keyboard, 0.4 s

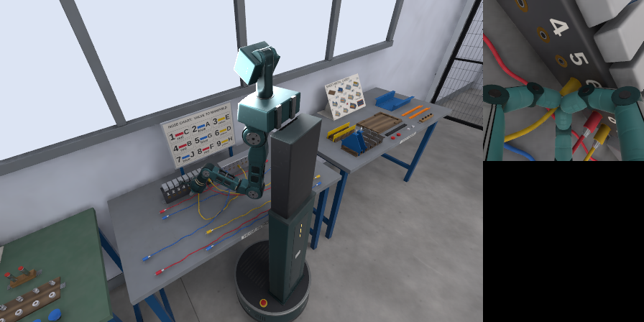R -353 984 1022, -32 75 57, 57 -33 75, 2, tips 0 -12 136, 5 3 132, -9 5 138. Base. Camera 1030, -5 62 79, 100 8 0

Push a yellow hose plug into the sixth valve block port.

> d8 r12 s17 q1 z20 thumb 0 -9 3 index 9 5 3 middle -11 6 5 B 0 0 0.1
